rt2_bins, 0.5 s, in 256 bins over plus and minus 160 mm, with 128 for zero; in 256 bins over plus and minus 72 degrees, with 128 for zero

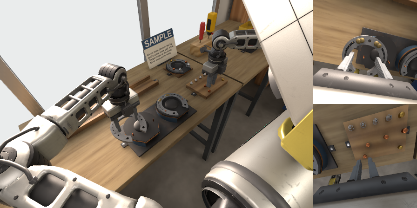R 446 -284 74, 0 0 -100, 12 -99 0, 19. L 450 149 104, 0 1 -100, 12 -99 -1, 62. Base. Camera 62 246 582, 60 -35 -72, -56 -83 -6

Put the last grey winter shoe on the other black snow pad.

0 128 128 128 128 128 128 210 129 114 128 128 128 128 87 128 128 128
